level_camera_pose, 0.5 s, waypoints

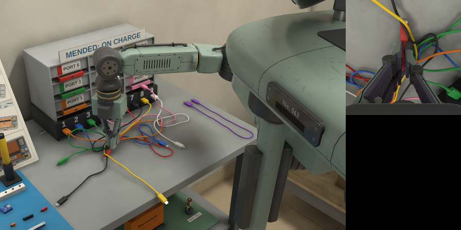R -159 707 1012, 0 100 -1, -97 0 26, 3. Base. Camera 737, 1 52 85, 100 -2 0
R460677503500600499403500526003 B500500500

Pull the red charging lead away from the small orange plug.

R460677503500600499403500525000
